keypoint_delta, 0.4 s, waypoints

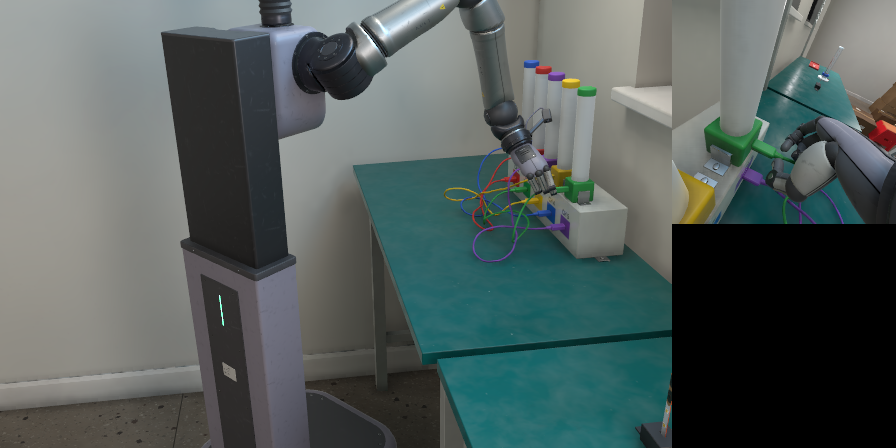R 420 530 1398, 45 89 -1, -1 0 -100, 5, tips 14 26 90, 15 52 91, 6 37 59, -8 34 53. Base. Camera 653, -2 38 92, 100 5 0

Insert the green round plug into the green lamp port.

R498496500499500505499500496t500499500i500501500m499500503r500500502 B500500500
